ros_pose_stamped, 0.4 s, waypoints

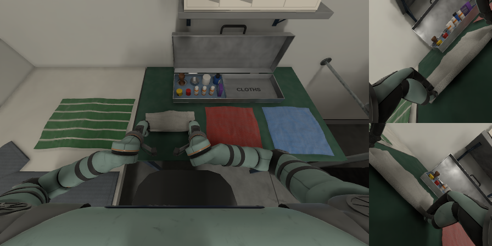R 365 -34 23, 25 0 -97, 97 0 25, 0, tips 12 37 102, 14 48 104, 4 48 104. L 365 168 23, 25 0 -97, -97 0 -25, 0, tips 14 -37 103, 14 -47 105, 3 -46 104. Base. Head 0 54. Camera 131 1 542, 47 0 -88, 0 -100 0
right_pose: {position: {x: 0.3652, y: -0.0340, z: 0.0229}, orientation: {x: 0.701, y: 0.703, z: 0.089, w: 0.088}}
right_gripper: {position: 0.0000}
right_thumb: {thumb_x: 0.0119, thumb_y: 0.0367, thumb_z: 0.1024}
right_index: {index_x: 0.0138, index_y: 0.0482, index_z: 0.1043}
right_middle: {middle_x: 0.0038, middle_y: 0.0485, middle_z: 0.1044}
left_pose: {position: {x: 0.3655, y: 0.1679, z: 0.0225}, orientation: {x: -0.701, y: 0.703, z: -0.088, w: 0.088}}
left_gripper: {position: 0.0000}
left_thumb: {thumb_x: 0.0139, thumb_y: -0.0369, thumb_z: 0.1027}
left_index: {index_x: 0.0138, index_y: -0.0474, index_z: 0.1046}
left_middle: {middle_x: 0.0032, middle_y: -0.0461, middle_z: 0.1044}
base: {forward: 0.0000, left: 0.0000, turn_left: 0.000}
head: {pan: 0.001, tilt: 0.950}

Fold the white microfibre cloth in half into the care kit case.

right_pose: {position: {x: 0.3671, y: -0.0337, z: 0.0250}, orientation: {x: 0.701, y: 0.703, z: 0.089, w: 0.088}}
right_thumb: {thumb_x: 0.0159, thumb_y: 0.0562, thumb_z: 0.0927}
right_index: {index_x: 0.0162, index_y: 0.0329, index_z: 0.0976}
right_middle: {middle_x: 0.0041, middle_y: 0.0422, middle_z: 0.1012}
left_pose: {position: {x: 0.3671, y: 0.1689, z: 0.0246}, orientation: {x: -0.701, y: 0.703, z: -0.088, w: 0.088}}
left_thumb: {thumb_x: 0.0156, thumb_y: -0.0571, thumb_z: 0.0923}
left_index: {index_x: 0.0168, index_y: -0.0314, index_z: 0.0974}
left_middle: {middle_x: 0.0040, middle_y: -0.0397, middle_z: 0.1010}
base: {forward: 0.0000, left: 0.0001, turn_left: 0.000}
